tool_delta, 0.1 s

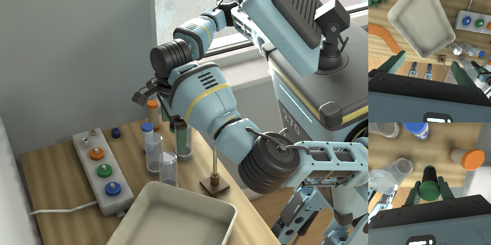R -48 1067 1372, -1 100 0, -61 0 79, 40. L -36 774 912, 0 100 0, -33 0 95, 110. Base. Camera 1201, -1 63 77, 100 1 0

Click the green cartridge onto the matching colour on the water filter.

R528497460500500500490 L501500500 B500500500
